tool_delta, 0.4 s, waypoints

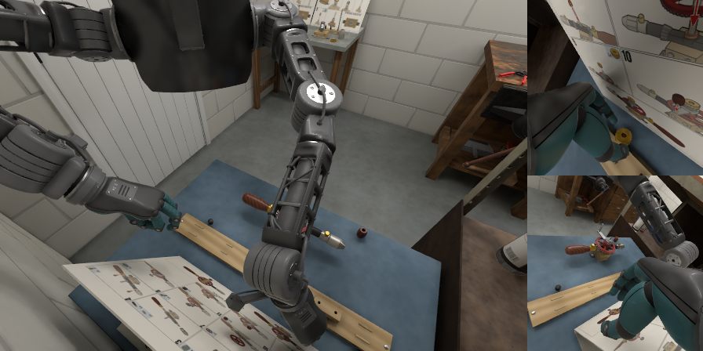R -216 422 256, 0 100 0, 100 0 5, 42, tips 15 18 124, 23 76 125, 6 76 125, -10 40 66. L 75 576 124, 2 93 37, -60 -28 75, 23, tips 15 -20 125, 15 -73 125, 6 -44 74, -10 -40 66. Base. Camera 614, 1 73 68, 100 -1 0

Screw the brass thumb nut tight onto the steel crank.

R500500500500500500501t500500500i500500500r500501500 L500500518496499497501t500500500i500500500m500500500r500500499 B500500500
